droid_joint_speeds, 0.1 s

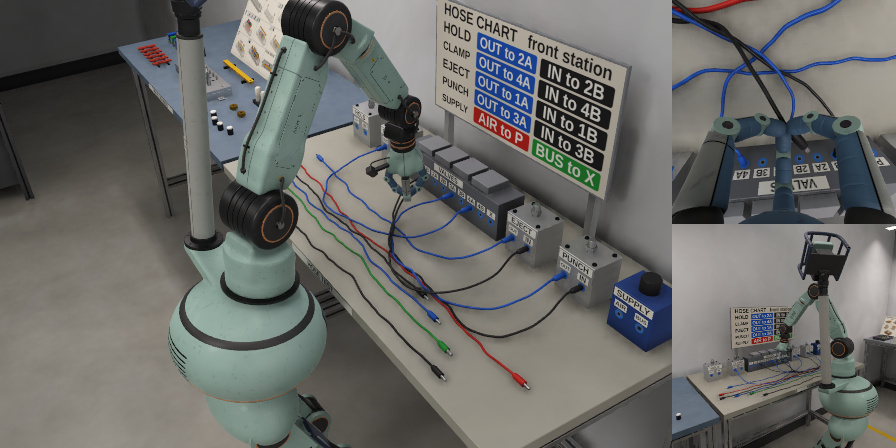R joints -15 17 121 -1 29 -41, 410 121 80, 11 6 -99, 54 83 11, 0, tips 0 -6 133, 10 6 133, -6 3 134. Torso joints 291. Base. Camera -401 -1117 1004, 37 74 -56, 88 -48 -7

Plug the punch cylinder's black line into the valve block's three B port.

[0.10, 0.11, -0.08, -0.13, -0.03, 0.76, 1.00, 0.000, 0.000, 0.000, 0.000, 0.000, 0.000, 0.000, 0.000, 0.000, 0.000, 0.000, 0.000, 0.00]
